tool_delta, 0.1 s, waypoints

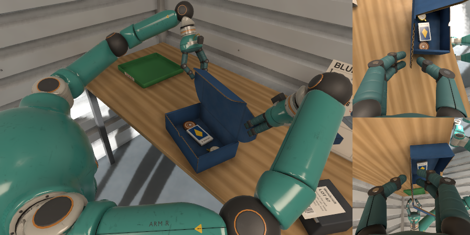R 236 433 462, -25 84 47, -89 -2 -45, 20, tips 0 -19 145, 12 19 146, -12 17 147. L 82 435 767, 22 85 -47, -89 -2 -45, 22, tips 0 20 145, 12 -19 147, -12 -19 147. Base. Camera 1424, 0 65 76, 100 0 0

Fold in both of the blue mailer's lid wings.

R498500506500500500498t500504499i500496499m500497499 L501500505501501501490t500496499i500504499m500504499 B500500500
